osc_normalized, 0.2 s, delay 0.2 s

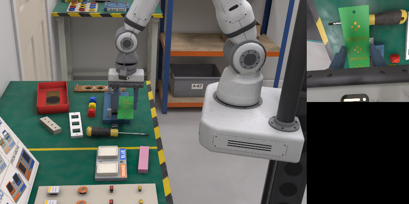R 419 110 90, 0 1 -100, 97 22 0, 49. Base. Camera 135 1241 691, 15 -88 -45, -98 -19 4

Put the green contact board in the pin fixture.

[0.148, -0.251, -0.003, -0.006, -0.005, 0.023, 0.15, 0.000, 0.000, 0.000]
